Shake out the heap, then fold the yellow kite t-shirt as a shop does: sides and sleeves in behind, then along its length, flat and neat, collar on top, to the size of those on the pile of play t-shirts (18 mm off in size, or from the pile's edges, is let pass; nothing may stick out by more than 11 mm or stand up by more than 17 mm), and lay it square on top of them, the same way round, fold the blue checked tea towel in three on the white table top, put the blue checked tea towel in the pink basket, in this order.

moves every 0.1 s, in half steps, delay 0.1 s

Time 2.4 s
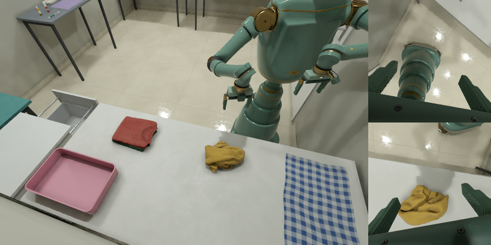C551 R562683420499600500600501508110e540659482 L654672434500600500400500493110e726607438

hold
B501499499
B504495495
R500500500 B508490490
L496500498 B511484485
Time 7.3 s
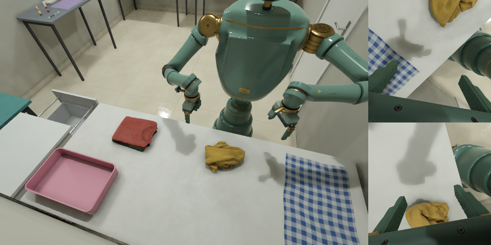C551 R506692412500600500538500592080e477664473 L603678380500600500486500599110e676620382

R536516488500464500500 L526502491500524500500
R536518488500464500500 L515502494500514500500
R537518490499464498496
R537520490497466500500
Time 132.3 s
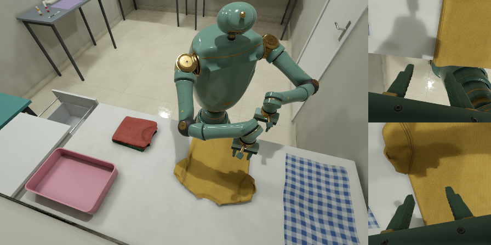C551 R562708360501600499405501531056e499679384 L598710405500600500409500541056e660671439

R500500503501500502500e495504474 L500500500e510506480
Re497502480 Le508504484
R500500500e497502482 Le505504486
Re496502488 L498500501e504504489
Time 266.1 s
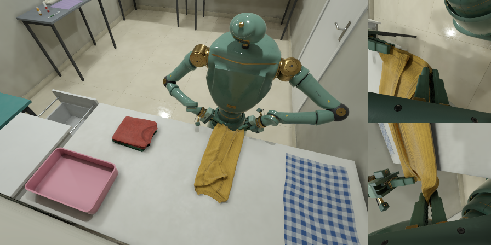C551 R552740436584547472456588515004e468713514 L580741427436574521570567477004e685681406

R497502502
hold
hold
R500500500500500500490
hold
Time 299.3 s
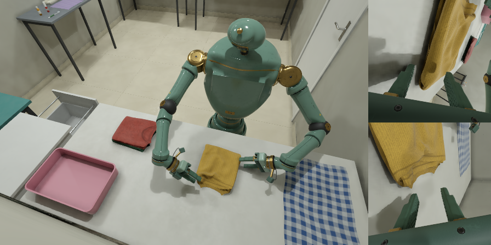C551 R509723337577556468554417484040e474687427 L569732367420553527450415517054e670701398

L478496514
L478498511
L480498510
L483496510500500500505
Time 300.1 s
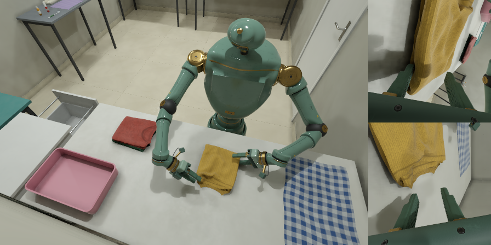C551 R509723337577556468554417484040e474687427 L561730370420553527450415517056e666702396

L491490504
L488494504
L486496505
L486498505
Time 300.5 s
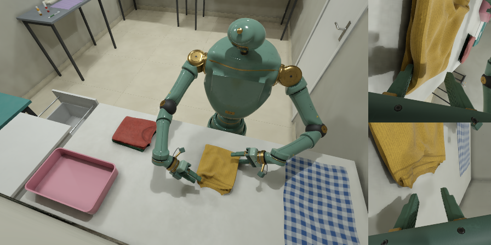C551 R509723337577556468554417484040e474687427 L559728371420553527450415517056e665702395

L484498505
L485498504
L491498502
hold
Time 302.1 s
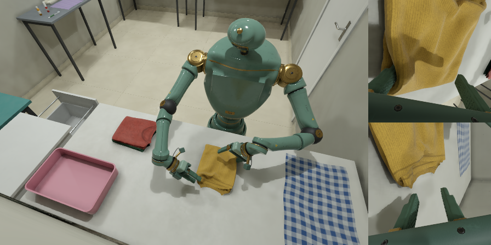C551 R509723337577556468554417484040e474687427 L549729373447583518421445526096e648692381

L506500498497500492500
L510502497499500496500
L515502496499500496505
L517500492
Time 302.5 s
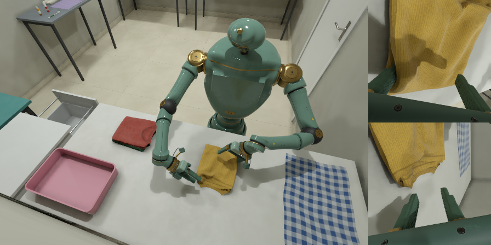C551 R509723337577556468554417484040e474687427 L551729372452586516418449527100e648691380

L518498491499500498494
L522498486501500504500
L523498481503500510496
L527496475504500512500
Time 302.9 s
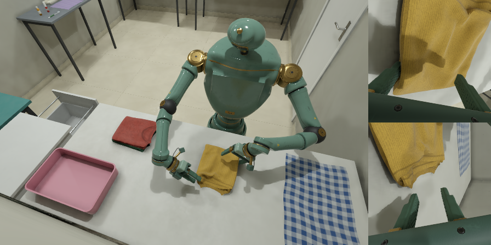C551 R509723337577556468554417484040e474687427 L556729369449584517420446527090e653691381

L531494472504500512500
L521496482503500508500
hold
hold
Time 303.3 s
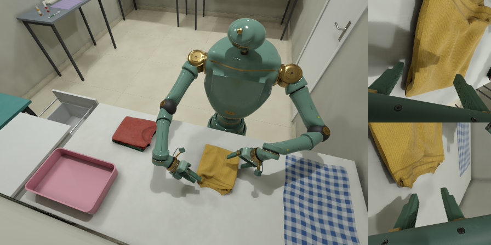C551 R509723337577556468554417484040e474687427 L560729365444581519423441525090e657691383

hold
R496498515493490510500 L494490499497500492503
R493496530487478520504 L489482496494500485507
R487494540485474524500 L484480495493500480500
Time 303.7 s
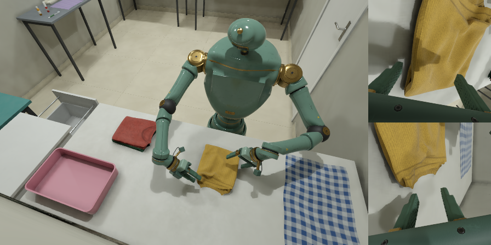C551 R508723340575560471561421493044e471687428 L559727365449584517420446527097e654689381

R487494542487474522500 L482484496493500480503
R485494546487474522500 L482486496493500480500
R483494550485472524500 L482490496493500480504
R482492553485472524500 L478492497493500480500
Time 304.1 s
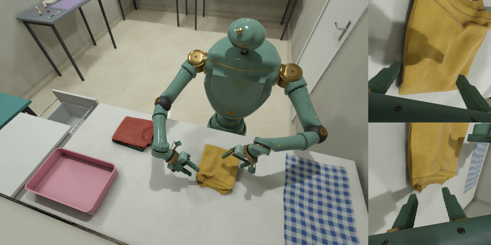C551 R504722351567571479574435517044e464687434 L554724363464592512412462529104e645683376

R482490556487474522500 L478494497495500479500
R481490559487474522500 L474498499495500479500
R480488560487472522500 L470502500493500480503
R478488561486472525500 L463504500491500482500
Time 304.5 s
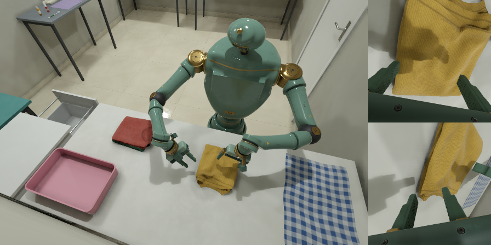C551 R501720362559579483579449535044e456685442 L549724363477597508408475530107e633678372

R478488564486472525504 L460506500493500480500
R478488564487474522500 L461506501493500480500
R478490564487474522500 L466508501493500480503
R479488563487472522500 L476510501493500480500
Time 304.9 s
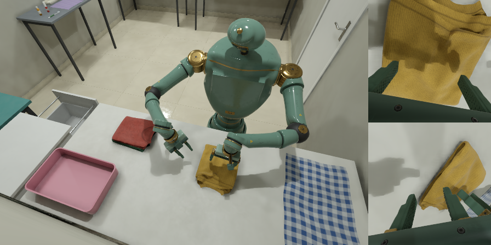C551 R496717375547587484577469555048e449682452 L540726363491600504405491531110e617673372

R478488561487472522500 L486510501492500483500
R478488558487474522500 L494514502494500489500
R478486558487474522500 L498520501
R479486555488472524500 L501526502
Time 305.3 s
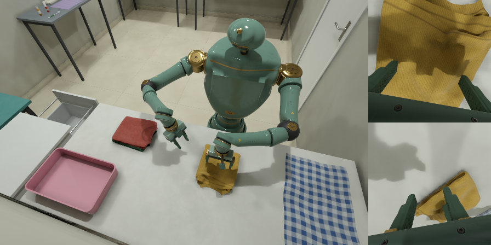C551 R491715388534592482568488572048e444679462 L538730363501600500405500531110e610673374

R479488553488472524500 L501528502
R480490550487474522500 L501526502
R480490547485474524504 L500522500
R484490542487474522500 L500514500
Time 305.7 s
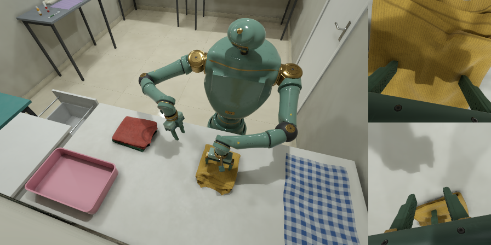C551 R487712399521595478553508585050e440675472 L538735363500600500405500531110e610676375

R484490539487474522500 L501510502
R485492534487474522500 L501506502
R489492528487476522500
R495496516492484513500
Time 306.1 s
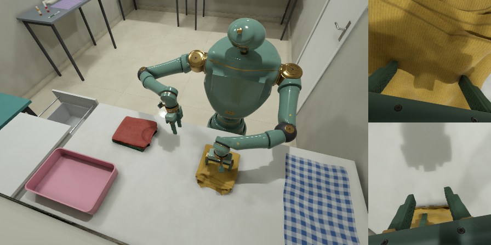C551 R483711406510595471533524591052e438671481 L538737363500600500405500531110e610677375

R499498506498494504500
R500500500500500500503 L502502499
hold
R501498502500500500495
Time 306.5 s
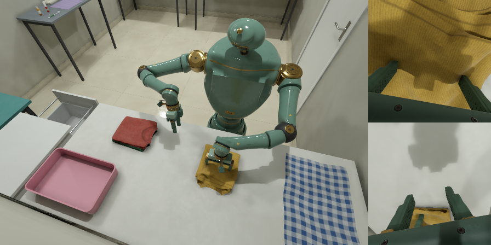C551 R483710407509595470530526592055e438671482 L538737363500600500405500531110e610677375

hold
R500500500
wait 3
L501502502
L501504502500502500500
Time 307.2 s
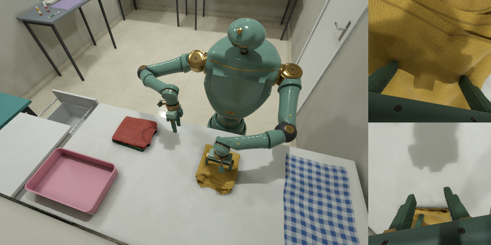C551 R483710407509595470530526592050e438671482 L538737363500600500405500531110e610677375

L501504502500508500500
L501502504500516500500
L503502508500526500500
L504502509500534500500
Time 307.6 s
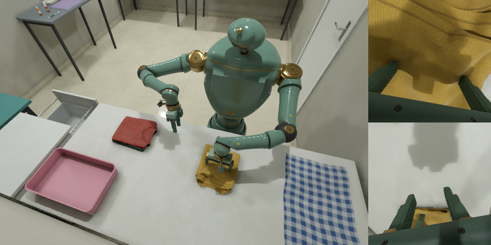C551 R483710407509595470530526592050e438671482 L539737364499600500408499539110e611678375

L506502511500538500500
L505502514500538497500
L505502514500538497500
L502502513500538500500e504514505
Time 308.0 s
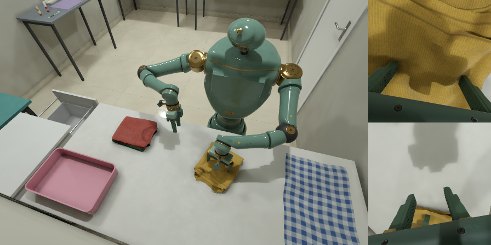C551 R483710407509595470530526592050e438671482 L540737366500600500422500562110e612679375

L504502512500538500500e505516504
L504502512500538500500
L505502514502540499500
L505502514502538499500
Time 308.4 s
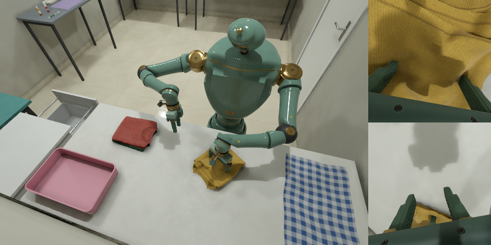C551 R483711407509595470530526592050e438671482 L540737368500600500442500582110e613682375

L504502512500538500500
L504502512500538500500
L504502512500538500500
L504502512500536500500
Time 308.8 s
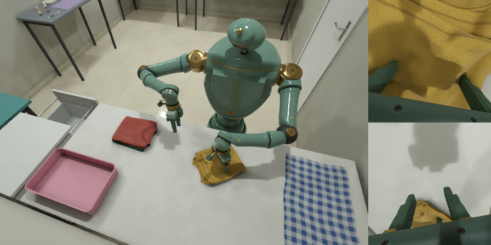C551 R483710407509595470530526592050e438671482 L541737371500600500470500595110e614683376

L503502508502524499500
hold
hold
hold
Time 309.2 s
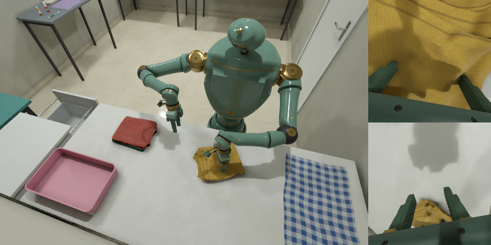C551 R483710407509595470530526592050e438671482 L541737372500600500480500598110e614683376

hold
L503502508500516500500
L504502512500534500500
L504502515500540500500
L504502515500540500500
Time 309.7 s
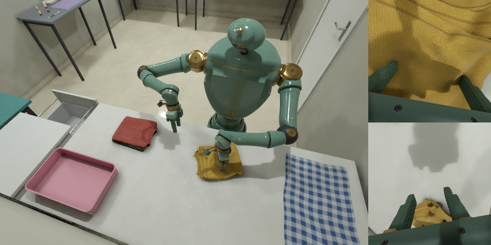C551 R483710407509595470530526592050e438671482 L542737373500600500499500600110e615684376

L505502514500540500500
L505502514502542499500
L505502514502540499500
L505502516500540500500
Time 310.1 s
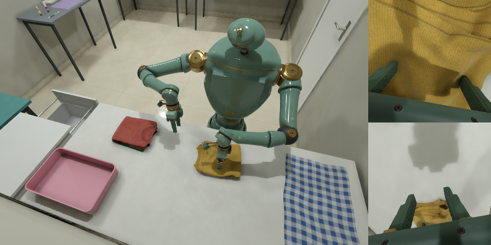C551 R483710407509595470530526592050e438671482 L543737376500600500524500597110e615685376

L506502515500540500500e503516508
L505502514502540499500
L505502514502540499500
L504504515500542500500
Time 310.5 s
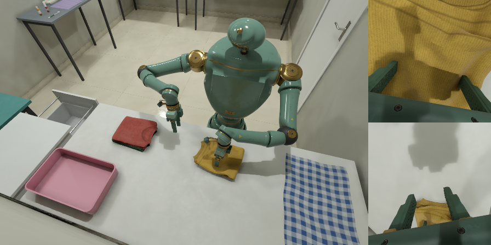C551 R483710407508595470530526592050e438671482 L544737378500600500552500586110e616688377

L505502514500540500500
L505502514500540500500
L505502514502540499500
L504502515502542499500
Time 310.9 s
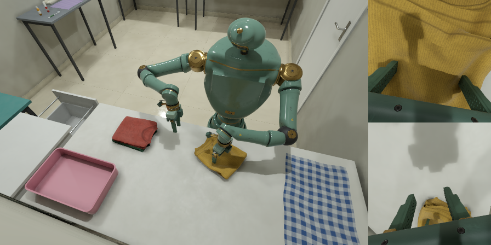C551 R483710407509595470530526592050e438671482 L545737381500600500574501567110e617689378

L504502515502542499500
L505502514500540500500
L505502514500540500500
L506502515502540499500e502516506
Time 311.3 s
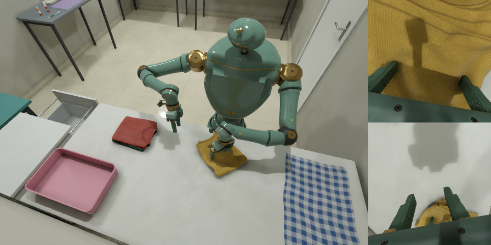C551 R483710407509595470530526592050e438671482 L545737384500600499591501542110e618690378

L506502518502538499500
L504502519502534499500
L506502518500532500500
L507502520500532500500
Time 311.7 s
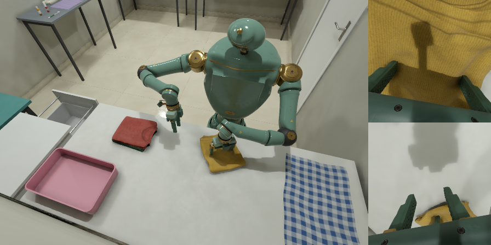C551 R483710407509595470530526592050e438671482 L546737387500600500599500517110e618693379

L507502520502532499500
L507502520502532499500
L507502520500532500500
L507502520500530500500
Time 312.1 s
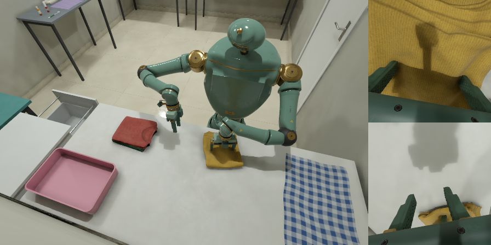C551 R483711407509595470530526592050e438671482 L548737391499600500600501494110e619694380

L507502520500530497500
L506502518500530497500
L504502512500520500500e500512507
hold
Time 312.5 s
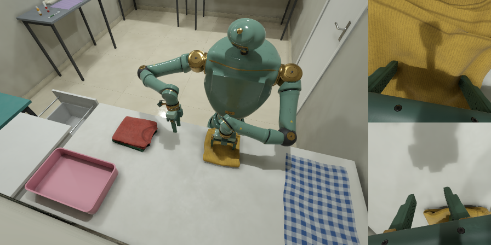C551 R483710407509595470530526592050e438671482 L549737394500600500596500473110e619695381

hold
hold
hold
L503502508502502499500
L505502514
